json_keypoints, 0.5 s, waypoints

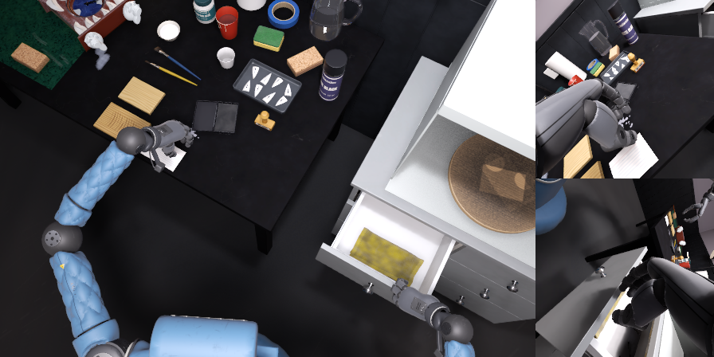R 413 -502 205, 39 -22 -89, 29 95 -10, 34, tips 17 21 124, 26 72 125, 6 72 125, -15 72 121. L 745 210 307, 0 0 -100, -82 58 0, 33, tips 17 -22 123, 26 -71 125, 6 -71 125, -15 -71 121. Camera 219 -129 1598, 34 5 -94, 13 -99 -1
{"right": {"points": [365.9, -475.7, 312.1, 404.9, -527.6, 207.6, 420.8, -476.1, 202.0], "thumb": [16.8, 21.3, 123.7], "index": [25.8, 72.0, 124.5], "middle": [5.6, 72.1, 124.7], "ring": [-14.9, 72.4, 120.7]}, "left": {"points": [745.0, 210.2, 426.8, 723.4, 225.5, 306.8, 766.4, 195.2, 306.8], "thumb": [16.7, -22.4, 123.5], "index": [25.7, -71.3, 124.8], "middle": [5.6, -71.5, 124.5], "ring": [-14.7, -71.2, 121.2]}}

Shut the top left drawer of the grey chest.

{"right": {"points": [286.2, -466.9, 250.6, 358.6, -528.9, 172.9, 369.4, -477.3, 160.6], "thumb": [16.8, 21.2, 123.9], "index": [25.7, 72.3, 124.8], "middle": [5.6, 72.6, 124.5], "ring": [-15.3, 71.9, 120.5]}, "left": {"points": [744.9, 210.3, 426.7, 723.3, 225.6, 306.7, 766.4, 195.3, 306.7], "thumb": [16.8, -22.5, 123.5], "index": [26.1, -71.3, 124.2], "middle": [5.6, -71.3, 124.0], "ring": [-15.1, -71.2, 121.1]}}
